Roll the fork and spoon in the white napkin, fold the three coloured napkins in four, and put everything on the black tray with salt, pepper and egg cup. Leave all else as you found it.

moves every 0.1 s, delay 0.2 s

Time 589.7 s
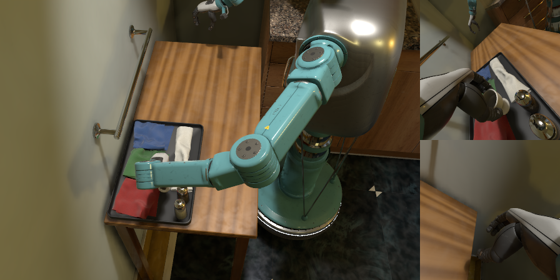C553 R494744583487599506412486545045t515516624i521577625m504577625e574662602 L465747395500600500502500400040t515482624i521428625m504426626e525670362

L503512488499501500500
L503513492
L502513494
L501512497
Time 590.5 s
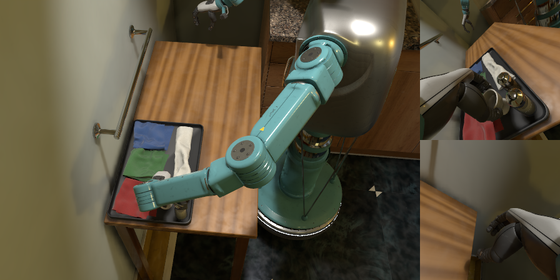C553 R494744583487599507412486545045t515516624i521577625m504577625e574662602 L466757386500600499499499400040t515482624i521428625m504426626e523674364

Lt499487497m501506498
hold
hold
L500500500
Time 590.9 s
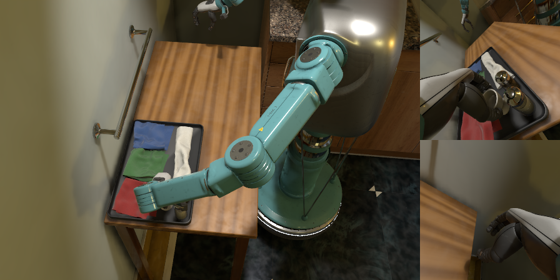C553 R494744583487599507412486545045t515516624i521577625m504577625e574662602 L466758386500600499499499400040t515482624i521428625m504426626e523675364

L500502500
L500503500
L500504500501500500500
L500504501
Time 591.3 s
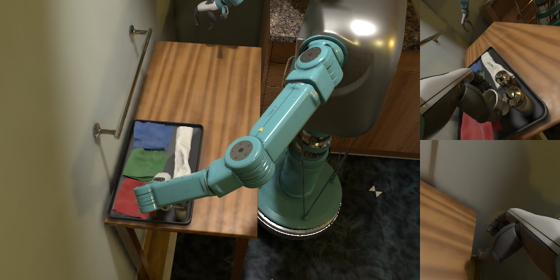C553 R494744583487599507412486545045t515516624i521577625m504577625e574662602 L466758386500600499499499400040t514482624i521428625m504426625e523675364

L501504501t501486498i499507499
L500504500
L500504499
L500504500
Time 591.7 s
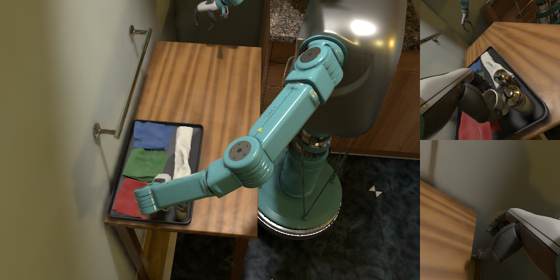C553 R494745583487599506412486545045t515516624i521577625m504577625e574662602 L466760386500600500499500400040t514482624i521428625m504426625e522677365

L500500500
hold
hold
hold
hold
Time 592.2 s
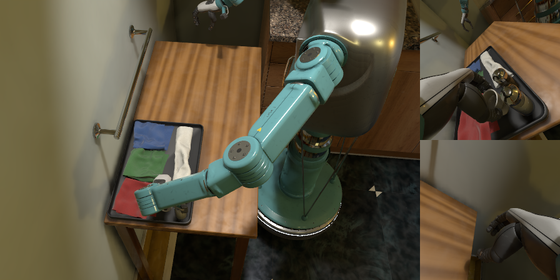C553 R494745583487599507412486545045t515516624i521577625m504577625e574662602 L466761386500600500499500400040t515482624i521428625m504426625e522677366

L500500500
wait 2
L500501500
hold
Lt502486498m501505499
Lt501493499i500503499m500502499
Lt499500500i500499500m499500500
Lt499501500m500499500
L500501500t500502500i500499500m500498500
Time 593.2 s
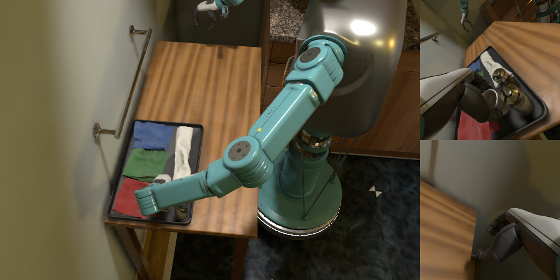C553 R494744583487599506412486545045t515516624i521577625m504577625e574662602 L466761386500600500499500400041t515483624i521427625m504426625e522677366

Li500498500
Li500499500
Lt500504500i500496500m500496500
Lt500502500i500495500
hold
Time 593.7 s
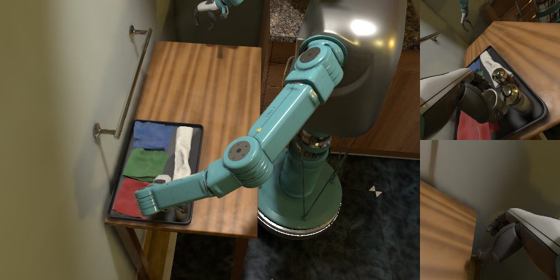C553 R494745583487599506412486545045t515516624i521577625m504577625e574662602 L466761386500600500499500400045t515484624i521425625m504424625e522677366

Lt500499500i500498500m500499500
Lt500503500i500496500m500497500
Lm500497500
hold
Lt501500500i500499500m501500500
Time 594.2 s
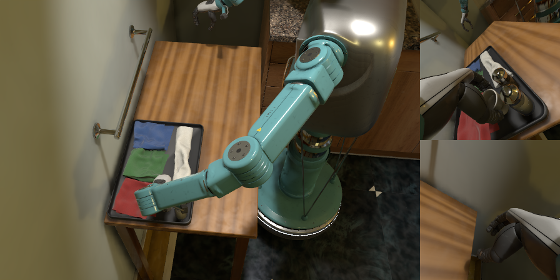C553 R494744583487599506412486545045t515516624i521577625m504577625e574662602 L466761386500600500499500400052t515487624i521420625m504420625e522677366

Lt500504500i500496500m500496500
hold
Lt500503500
Lt501500500i500501500m499500500
Lt500503500i500498500m500498500
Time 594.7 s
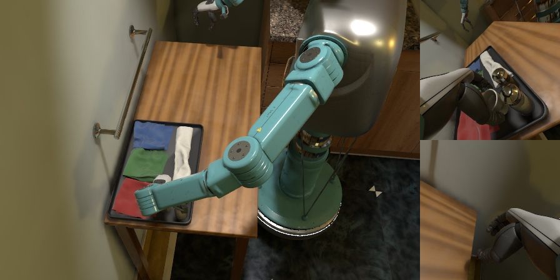C553 R494744583487599507412486545045t515516624i521577625m504577625e574662602 L466761386500600500499500400061t515491624i521415625m504415625e522677366

Lt500503500
hold
hold
Lm500499500
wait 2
L500497500
L500494500t500501500i500499500m500499500
L500488500
L500484500i500498500m500499500
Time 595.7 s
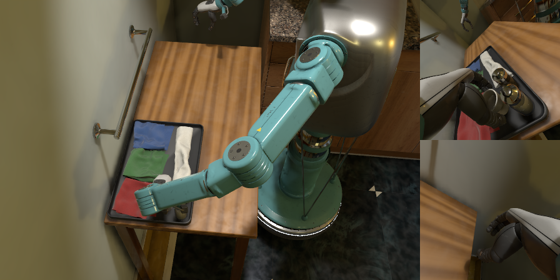C553 R494745583487599506412486545045t515516624i521577625m504577625e574662602 L466761386500600500499500400068t515495624i521412625m504412625e522677365

L500481500t500501500m500499500
L501479500t500502500i500498500m500498500
L502478500500499500500
L503477499500497500500t500502500i500498500m500498500
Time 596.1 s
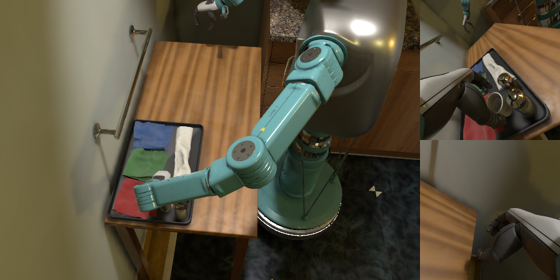C553 R494744583487599506412486545045t515516624i521577625m504577625e574662602 L466754386500600500499500400070t515496624i521410625m504411625e524672362

L504476499501495500500t500502500i500498500m500498500
L506475499501493500500t500502500i500498500m500498500
L508477499501491500500t500502500i500498500m500498500
L511479498501490500500t500502500i500498500m500498500
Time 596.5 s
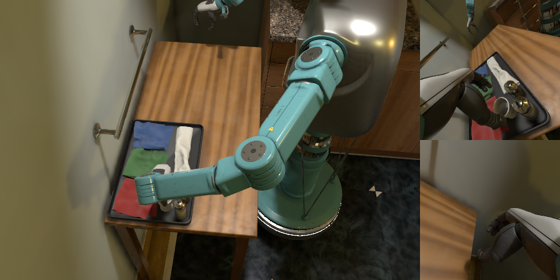C553 R494745583487599506412486545045t515516624i521577625m504577625e574662602 L467745386500600500503500400074t515498624i521409625m504409625e528668359

L515484497502488501500
L518489496503486501500t500502500i500498500m500498500
L519492495504485501500
L520493495504484501500t500502500
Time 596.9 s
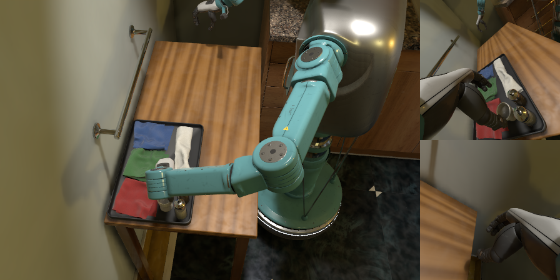C553 R494745583487599506412486545045t515516624i521577625m504577625e574662602 L471736385499600501518501402078t515500624i521406625m504406625e537661354

L520494495504484501500i500499500m500499500
L521493495504485502500i500499500m500499500
L521493495504485502500m500499500e532487495
L521493495504485501500t500501500i500499500m500498500e534491496
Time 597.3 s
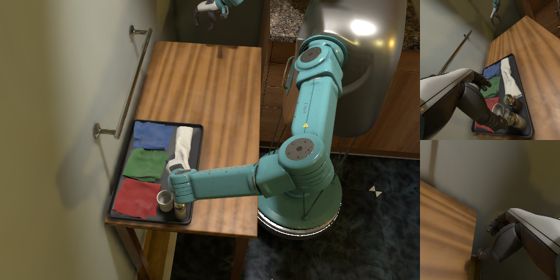C553 R494745583487599506412486545045t515516624i521577625m504577625e574662602 L479733384496600506540507409082t515502624i521405626m504405625e549653350

L521494495504484502500e536495497
L522495495504484502500t500502500i500498500e537495499
L524497495503485502500e538496501
L526499495503485502500m500499500e540500503
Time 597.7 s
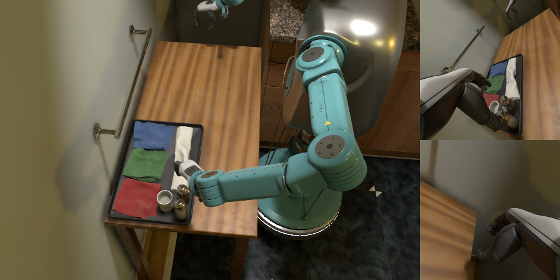C553 R494745583487599506412486545045t515516624i521577625m504577625e574662602 L488730381492599510559513420085t515503624i521404625m504403625e563648348

L527500494503485503500e544503505
L528500494503485504500t501501500i500499500m500498500e545504507
L527500494502485503500e542503510
L524500495502486502500e536501511
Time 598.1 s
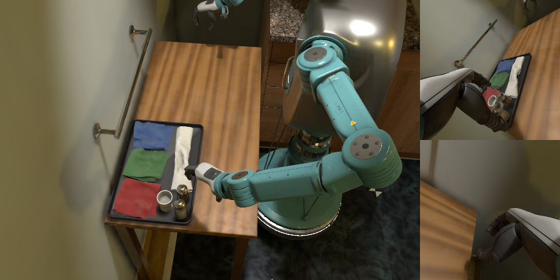C553 R494744583487599506412486545045t515516624i521577625m504577625e574662603 L500730379485598512576519438087t515504624i521402625m504402625e585648350

L518501496502490502500e527501509
L512500498501493502500e518501507
L506500499
hold
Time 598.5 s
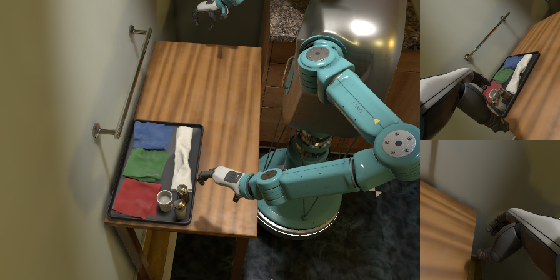C553 R494744583487599506412486545045t515516624i521577625m504577625e574662602 L508730377479597512585524452089t515505624i522401625m504401625e596649353

hold
hold
hold
hold
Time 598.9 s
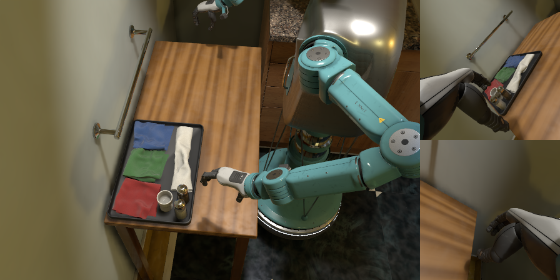C553 R494745583487599506412486545045t515516624i521577625m504577625e574662602 L509730377478597511586525455089t515505624i522401625m504401625e598649354

hold
hold
hold
hold
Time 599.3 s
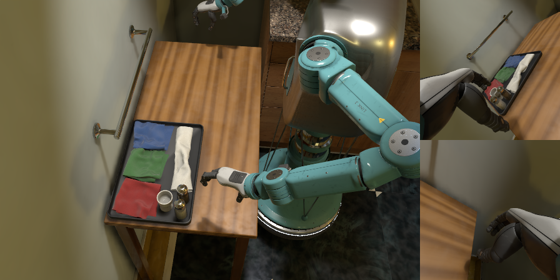C553 R494744583487599506412486545045t515516624i521577625m504577625e574662602 L509730377478597511586524455089t515505624i522401625m504401625e598649354

hold
hold
hold
hold
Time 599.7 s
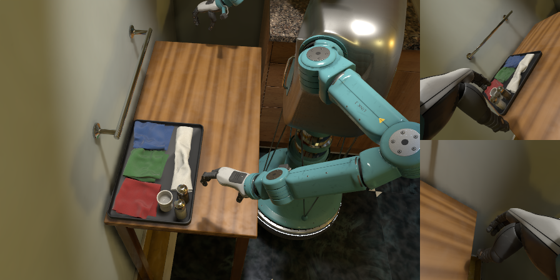C553 R494744583487599507412486545045t515516624i521577625m504577625e574662602 L509730377478597511586524455089t515505624i522401625m504401625e598649354

done
